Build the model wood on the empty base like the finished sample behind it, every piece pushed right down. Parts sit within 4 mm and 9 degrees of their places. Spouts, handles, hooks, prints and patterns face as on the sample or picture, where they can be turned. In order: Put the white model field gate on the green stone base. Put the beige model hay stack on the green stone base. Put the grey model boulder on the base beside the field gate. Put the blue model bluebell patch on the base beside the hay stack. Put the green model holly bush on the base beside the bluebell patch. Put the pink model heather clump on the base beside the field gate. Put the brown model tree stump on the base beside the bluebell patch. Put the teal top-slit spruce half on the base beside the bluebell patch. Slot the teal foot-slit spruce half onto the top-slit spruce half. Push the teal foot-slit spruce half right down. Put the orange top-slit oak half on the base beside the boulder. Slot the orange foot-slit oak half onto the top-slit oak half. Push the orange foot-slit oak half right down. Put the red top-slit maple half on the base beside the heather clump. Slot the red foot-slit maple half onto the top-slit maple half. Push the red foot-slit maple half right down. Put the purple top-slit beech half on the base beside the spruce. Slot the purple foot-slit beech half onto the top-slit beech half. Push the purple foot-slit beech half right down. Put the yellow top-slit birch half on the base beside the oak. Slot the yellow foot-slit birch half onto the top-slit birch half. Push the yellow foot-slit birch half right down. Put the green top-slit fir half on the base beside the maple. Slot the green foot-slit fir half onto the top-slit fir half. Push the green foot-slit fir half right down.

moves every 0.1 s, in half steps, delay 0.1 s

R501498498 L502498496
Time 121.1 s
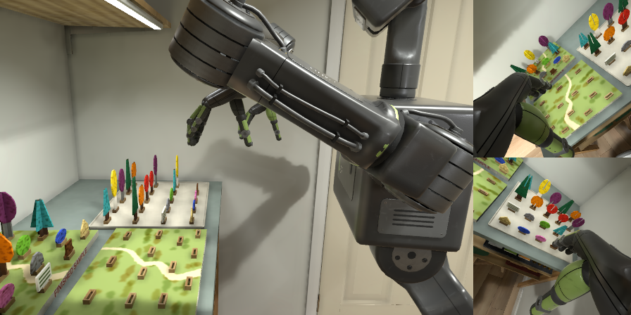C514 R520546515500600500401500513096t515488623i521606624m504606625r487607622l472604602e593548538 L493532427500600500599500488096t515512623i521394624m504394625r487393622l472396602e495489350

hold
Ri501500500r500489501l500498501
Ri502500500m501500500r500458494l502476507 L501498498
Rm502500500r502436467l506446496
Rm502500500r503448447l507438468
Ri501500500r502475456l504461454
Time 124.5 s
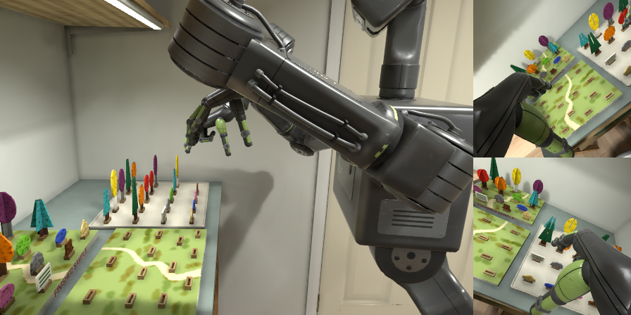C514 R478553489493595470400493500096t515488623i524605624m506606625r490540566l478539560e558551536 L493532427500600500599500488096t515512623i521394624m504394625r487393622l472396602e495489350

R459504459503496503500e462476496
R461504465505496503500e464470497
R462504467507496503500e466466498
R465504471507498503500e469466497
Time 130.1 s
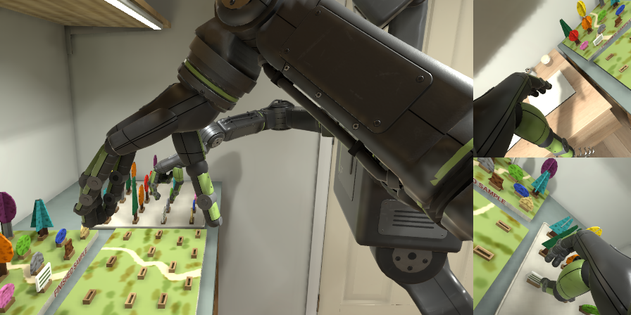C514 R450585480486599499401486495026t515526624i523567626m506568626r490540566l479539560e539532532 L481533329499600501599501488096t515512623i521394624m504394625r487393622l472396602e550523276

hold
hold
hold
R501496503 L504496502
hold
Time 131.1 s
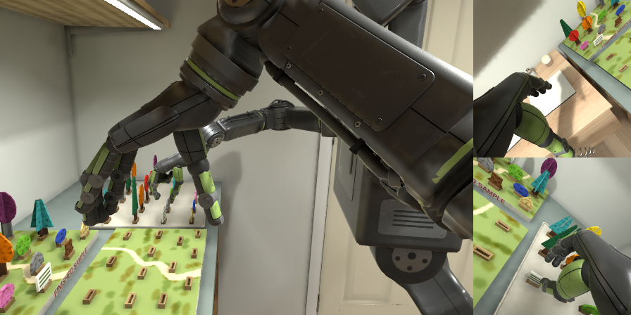C514 R450585481486599499401486495026t515526624i523567626m506567626r490540566l479539560e539532532 L481532329499600500599501488096t515512623i521394624m504394625r487393622l472396602e550523276

R493548515t500505500i500494500m500494500
R500546504t500504500i500494500m500494500
R504534500t500504500i500494500m500494500
R503520499t500504500i500494500m500494500
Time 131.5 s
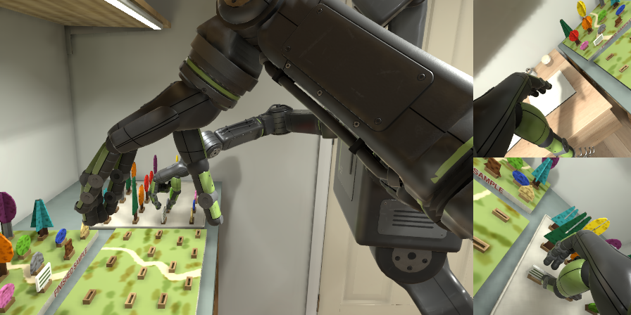C514 R449596483486599500401486496012t515532624i524559626m506560626r490540566l479539560e539537531 L481533329499600500599501488096t515512623i521394624m504394625r487393622l472396602e550523276

R502508501t500504500i500493500m500494500
R502504501t500504500i500494500m500494500
Rt500505500m500495499
Rt500505500i500498499m500499499
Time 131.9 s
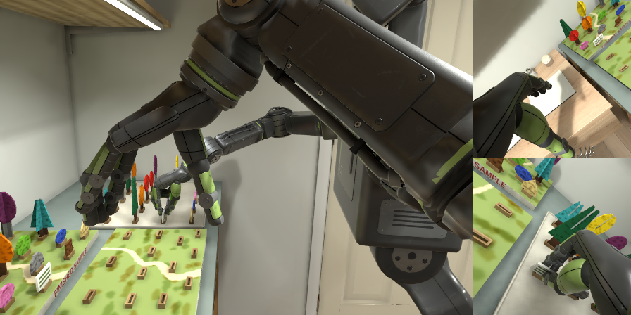C514 R449598483486599500401486496002t515537625i524553627m506554626r490540566l479539560e539537531 L481532329499600500599501488096t515512623i521394624m504394625r487393622l472396602e550523276

Rt501515495i497489496m500492496r500500499l500500499
R503496499t504529485i495482492m499485491r500500497l501500497
R503482499t506540475i493477488m498479487
R503462497m498481488r500500497e499480502
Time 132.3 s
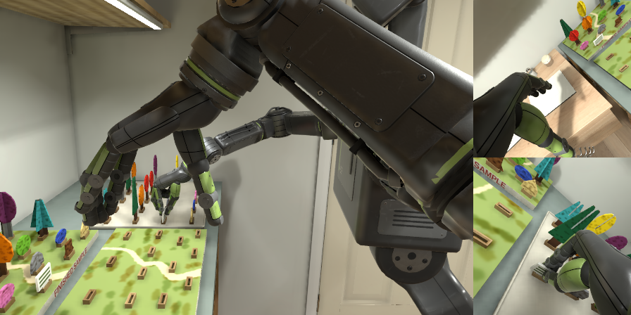C514 R449598483486599500401486496000t515538624i523550626m505551625r490540564l479539558e539537531 L481533329499600500599501488096t515512623i521394624m504394625r487393622l472396602e550523276

R510438483t507541476i493478489m499481489r500500497l501500497e500468504
R518430460m498481488
R526440433r500500497 L502498501
R533456414r500500497l500500498
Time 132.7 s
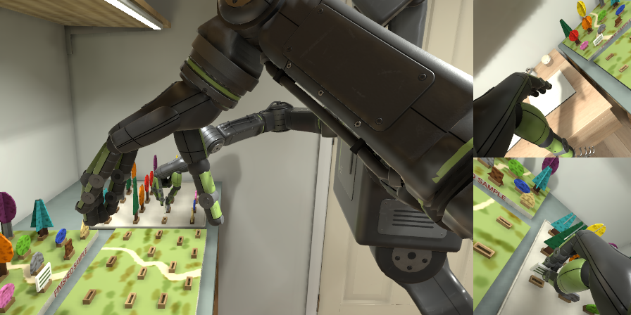C514 R451585477486599500401486496000t515539624i525550626m507552625r490540561l479539555e537532531 L481532329499600500599501488096t515512623i521394624m504394625r487393622l472396602e550523276

R538470403
R541482398
R541490398m497480487r500501498l500501498e442498454
R541496398e439500446
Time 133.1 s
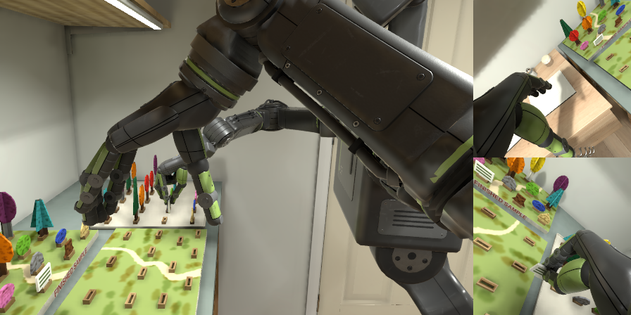C514 R459580456486599500401486496000t515539624i525550626m507552625r490540559l479539553e526532523 L481532329499600500599501488096t515512623i521394624m504394625r487393622l472396602e550523276

R541498398499500497500e437504436
R541498398e437506427
R540498399r500501499l500501499e439506421
R540498399e442504412
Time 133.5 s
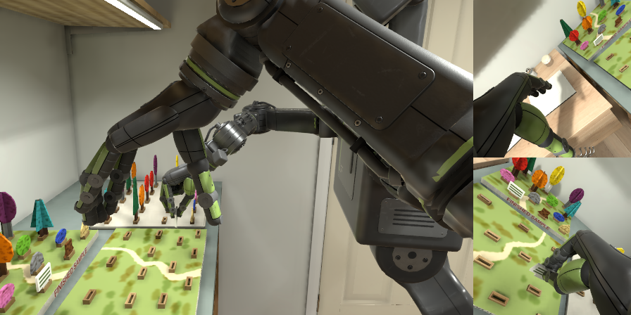C514 R467580433487599499401487496000t515539624i525550626m507552625r490541557l479540552e513533508 L481533329499600500599501488096t515512623i521394624m504394625r487393622l472396602e550523276

R542498398
R541498400500502500500r499502499l500501500
R538502403
R535508410
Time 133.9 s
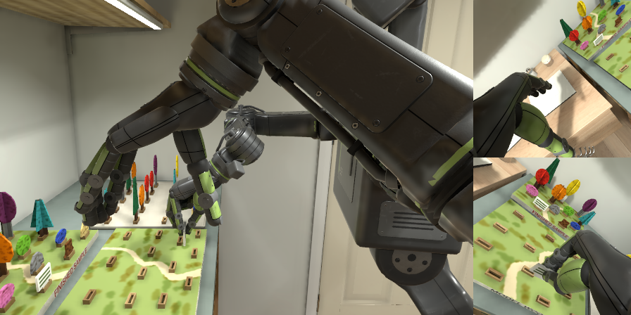C514 R475580411487599500401487497000t515539624i525550626m507552625r490542556l478541551e503535487 L481532329499600500599501488096t515512623i521394624m504394625r487393622l472396602e549523276

R527518436e483508426
R516522465e493508457
R507516490
hold
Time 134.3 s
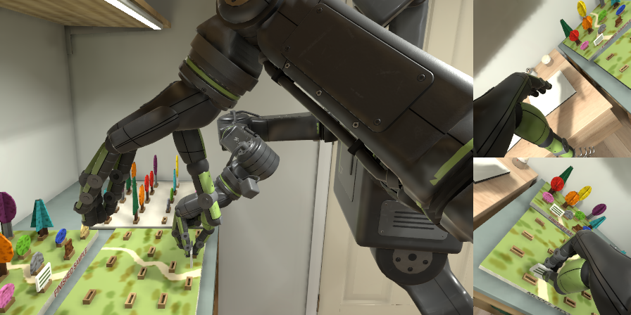C514 R479584399487599500401487497000t515539624i525550626m507552625r490543556l478542551e501537476 L481532329499600500599501488096t515512623i521394624m504394625r487393622l472396602e550523276

hold
hold
R495508502503508499500
R488520501503516499500
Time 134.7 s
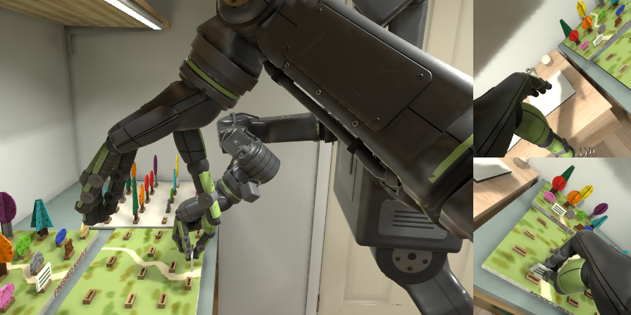C514 R479584399487599500401487498000t515539624i525550626m507552625r490543556l478542551e501538476 L481532329499600500599501488096t515512623i521394624m504394625r487393622l472396602e550523276

R493526501501512498500
R499522502
R501516503500502500500
R501510503
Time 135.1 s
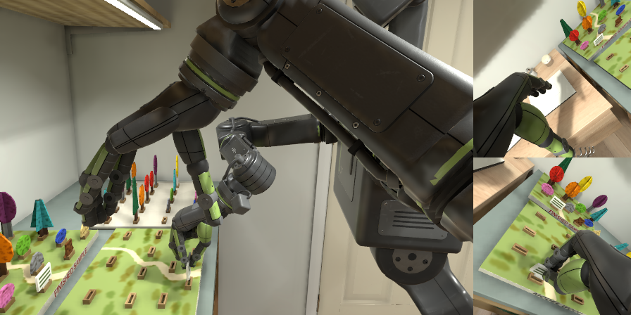C514 R478590399488599502401488505000t515539624i525550626m507552625r490543556l478542551e501541474 L481533329499600500599501488096t515512623i521394624m504394625r487393622l472396602e550523276

R503508503
R504510502t508541476
R502512501
R502514501
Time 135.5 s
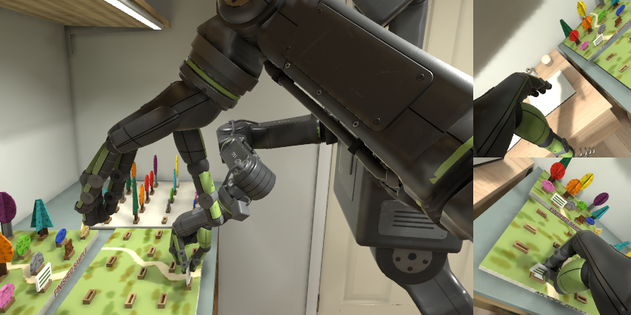C514 R478592399488599502401488505000t515539624i525550626m507552625r490543556l478542551e501542473 L481532329499600500599501488096t515512623i521394624m504394625r487393622l472396602e550523276

R504518502
R505522503
R504518502
hold
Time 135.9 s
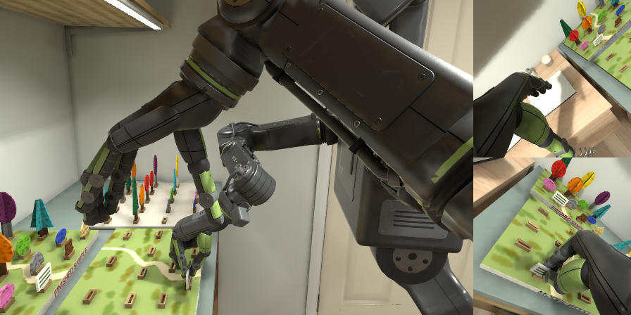C514 R478594399487599502401487505000t515539624i525550626m507551625r490543556l478542551e501544474 L481532329499600500599501488096t515512623i521394624m504394625r487393622l472396602e550523276

hold
hold
R504506502t504522491i496489496m499489495
R502500501t501500500i500501500m500499500
R502498501t500498500i500502501m500502500
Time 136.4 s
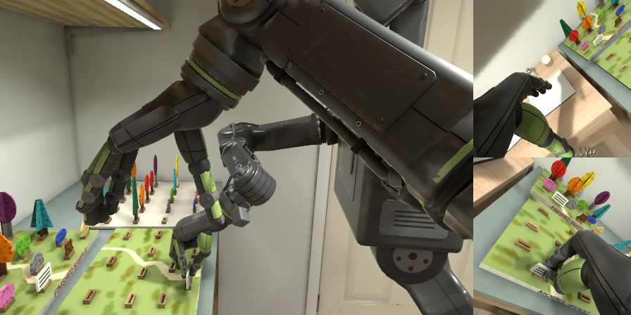C514 R478594399488599502401488505000t515538624i525550626m508552625r490543556l478542551e501543474 L481532329499600500599501488096t515512623i521394624m504394625r487393622l472396602e550523276

R502494501t500497500i500504501m499504500
R504478502t500492499i500513499m500511499r500499502l500499501e496482498
R502460505t500486499i500519499m499516499r501497503l501497503
R502450521t500491500i499514499m499512500r500498506l500499504
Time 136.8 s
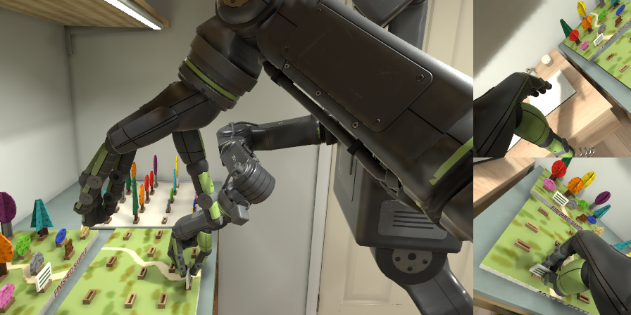C514 R478591399488599502401488505011t515532624i524557626m507559625r490542557l478541551e501540474 L481532329499600500599501488096t515512623i521394624m504394625r487393622l472396602e550523276

R498452543500498500500t500497501i499507500r500499504l501499503
R493464574m500500501r500500503l500501504
R491478597499496502500i500499500r500500502l501499504e526480598
R493490607t500501500r500500502l501499504e537482607
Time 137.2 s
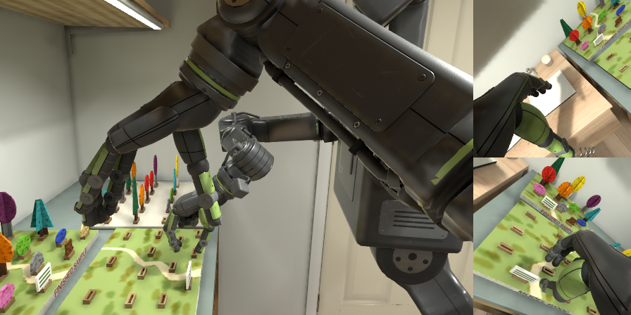C514 R476583410488599502401488504027t515526625i523568625m506568626r490540562l478540556e504536489 L481533329499600501599501488096t515512623i521394624m504394625r487393622l472396602e550523276

R492496609500496500500r500500502e548488606
R491498606500496500500r500500502e558490604
R491498606r500500502l500500501e567488603
R491498606500496500500r500500502
